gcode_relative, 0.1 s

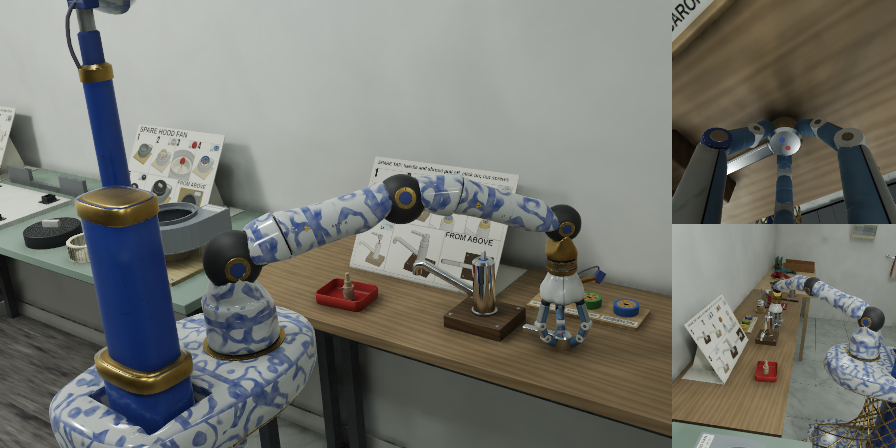R 558 -414 803, 0 -1 -100, -85 -53 0, 31, tips 0 -22 146, 21 12 146, -20 12 146. Camera -853 -1123 1659, 68 64 -35, 66 -75 -9

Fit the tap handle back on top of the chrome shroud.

G91 G1 X0.3 Y0.8 Z13.2 A-0.5 B-0.4 C0.0 S16.1
